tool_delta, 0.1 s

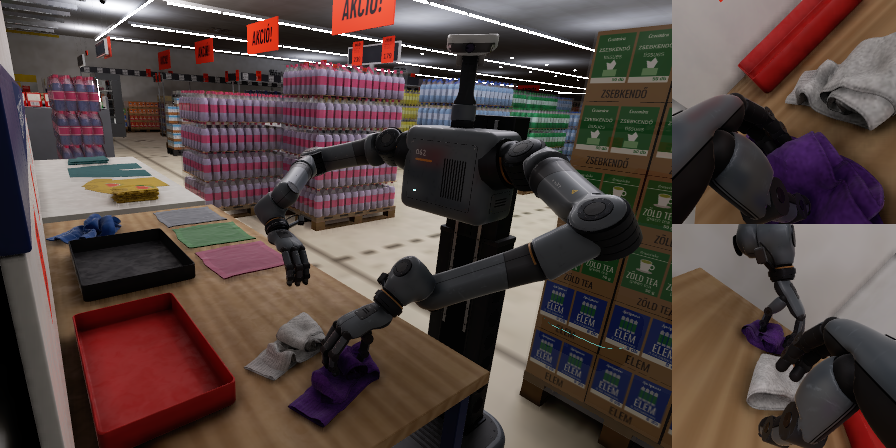R -84 435 933, 16 94 -30, 44 -34 -83, 50, tips 17 13 123, 27 80 125, 6 80 125, -16 80 121. L 40 507 698, -14 99 -7, 90 16 40, 54, tips 17 -12 124, 27 -82 125, 6 -82 124, -16 -82 121. Base. Camera 537, 1 29 96, 100 -4 0

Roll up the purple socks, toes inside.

R500500500500500500501t500500500i500500500m500500500r500500500 L500500500500500500498t500498500i500501500m500501500r500501500
